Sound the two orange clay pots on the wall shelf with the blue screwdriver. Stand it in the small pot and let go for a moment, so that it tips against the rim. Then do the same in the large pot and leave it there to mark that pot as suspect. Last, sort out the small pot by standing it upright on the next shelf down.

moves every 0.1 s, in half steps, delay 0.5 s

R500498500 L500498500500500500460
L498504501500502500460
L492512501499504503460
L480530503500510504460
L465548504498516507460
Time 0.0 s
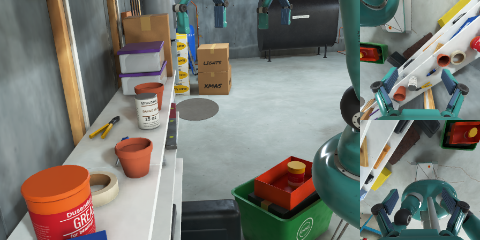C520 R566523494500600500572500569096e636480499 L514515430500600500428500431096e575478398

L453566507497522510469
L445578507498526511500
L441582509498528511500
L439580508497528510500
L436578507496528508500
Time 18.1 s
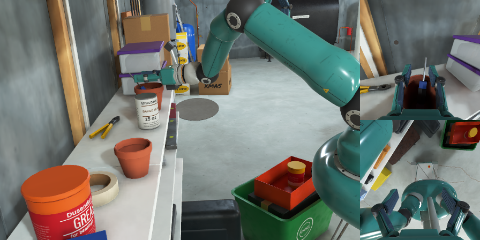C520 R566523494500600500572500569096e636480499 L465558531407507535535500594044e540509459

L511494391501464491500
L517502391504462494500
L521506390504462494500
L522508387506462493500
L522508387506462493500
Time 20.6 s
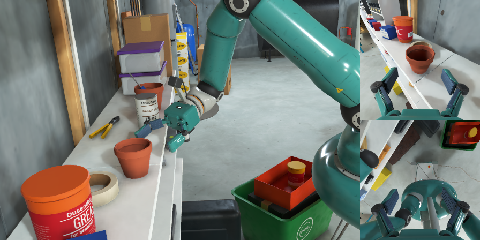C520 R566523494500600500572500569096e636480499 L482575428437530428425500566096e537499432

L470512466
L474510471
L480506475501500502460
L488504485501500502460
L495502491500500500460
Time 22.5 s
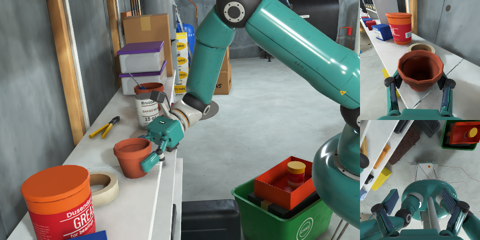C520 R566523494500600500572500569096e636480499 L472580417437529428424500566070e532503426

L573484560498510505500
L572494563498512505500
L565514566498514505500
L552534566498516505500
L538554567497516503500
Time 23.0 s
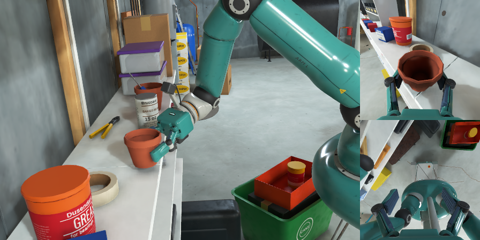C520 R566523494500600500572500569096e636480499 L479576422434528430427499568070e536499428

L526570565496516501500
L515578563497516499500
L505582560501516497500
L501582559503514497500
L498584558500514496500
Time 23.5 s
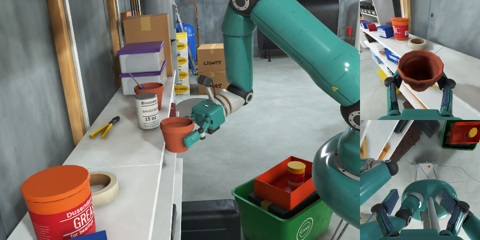C520 R566523494500600500572500569096e636480499 L496577440425523438436497577070e540500443

L498584558500516496500
L497584556500516496500
L496582559502514495500
L497580561502514495500
L496570559502512495500
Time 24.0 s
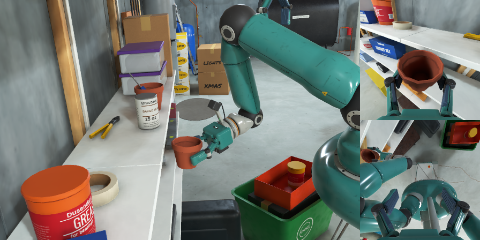C520 R566523494500600500572500569096e636480499 L499599457417523449447499585070e536518462

L498558552502510495500
L499538539501508497500
L500520523501506497500
L500506511
hold
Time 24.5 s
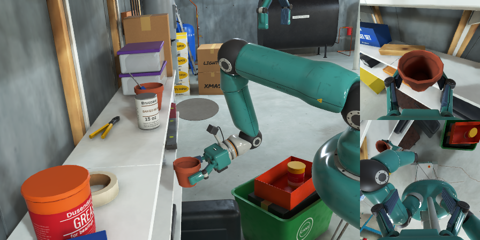C520 R566523494500600500572500569096e636480499 L498622473412527460458500591070e536539474

hold
hold
L490498497
L479500495
L459502492
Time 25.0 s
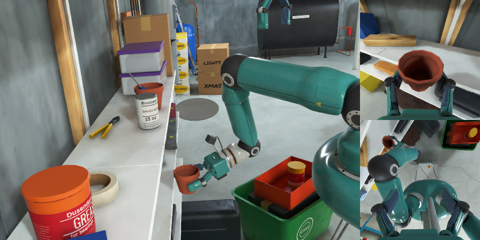C520 R566523494500600500572500569096e636480499 L497632482411529466464500593070e538548478

L441502490
L424504485
L417504484
L422508486
L436510489501502502500
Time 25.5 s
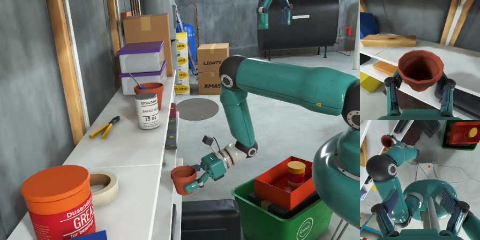C520 R566523494500600500572500569096e636480499 L494633482411530465464500593070e537548477

L457512493
L475512495
L489510498
L497506499500500500526
L500500500
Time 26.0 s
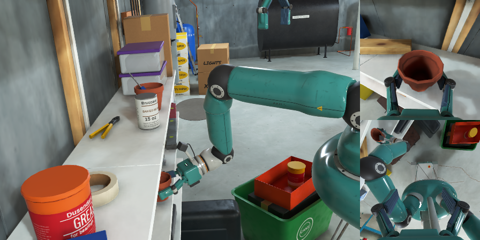C520 R566523494500600500572500569096e636480499 L474635478411529465464500593070e528552468

hold
hold
hold
hold
hold
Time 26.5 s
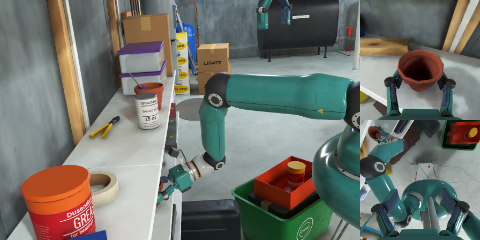C520 R566523494500600500572500569096e636480499 L469638477411529466464500593070e526557465

hold
L507496502
L517492505
L532486512
L544482516
L556480520
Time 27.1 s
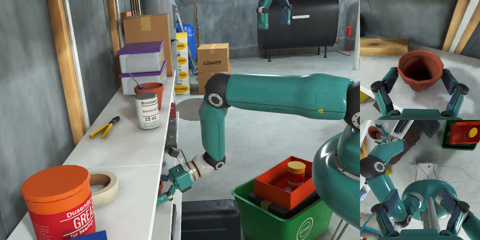C520 R566523494500600500572500569096e636480499 L469638477411529466464500593096e526557465

L563478521499500498500
L559478521
L549482518
L536486512
L522490507
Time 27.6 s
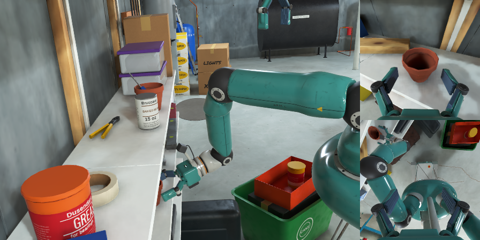C520 R566523494500600500572500569096e636480499 L476636480411529466464500593096e528554468

L510494503
hold
hold
hold
hold
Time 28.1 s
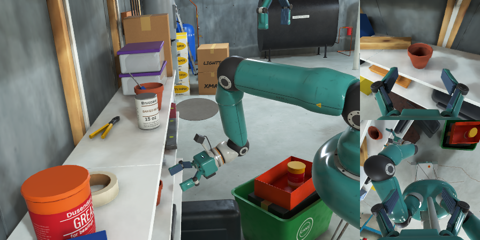C520 R566523494500600500572500569096e636480499 L489632485411529466465500593096e535549475

hold
hold
hold
hold
hold
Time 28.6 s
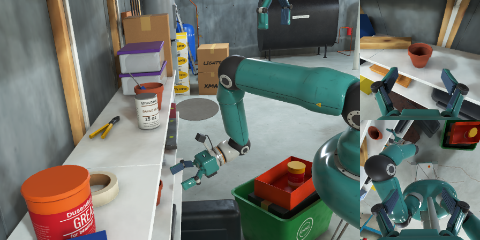C520 R566523494500600500572500569096e636480499 L490631485411529466464500593096e536548476

hold
hold
hold
hold
hold
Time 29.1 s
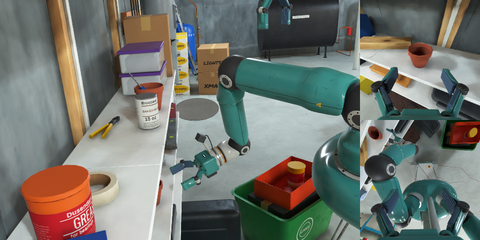C520 R566523494500600500572500569096e636480499 L490631485411529466464500593096e536548476

done
